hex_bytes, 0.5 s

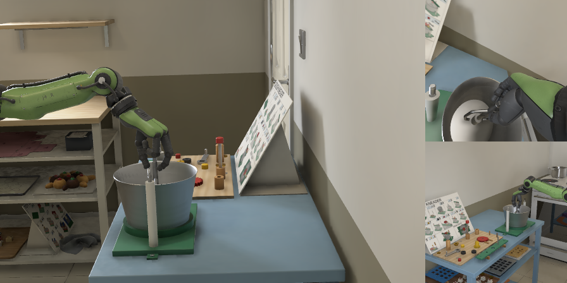R -152 403 1428, 0 100 0, 92 0 -38, 24, tips 14 28 124, 23 66 125, 6 67 125, -10 41 62. Base. Camera 571, -1 24 97, 100 3 0

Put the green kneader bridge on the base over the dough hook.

7FD8036E780280081DBF380080080080080080080D7FA8008007FE80E800800800
